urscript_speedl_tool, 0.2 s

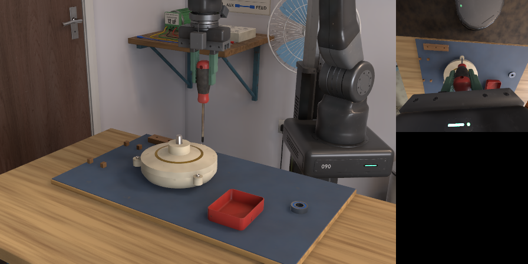R 16 303 1142, 0 100 1, 91 0 -42, 31. Camera 529, 0 36 93, 100 -1 0

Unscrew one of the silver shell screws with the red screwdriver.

speedl(in_tool([-0.001, 0.010, -0.002, -0.02, 0.01, 2.17]), a=5)
rq_move(205)
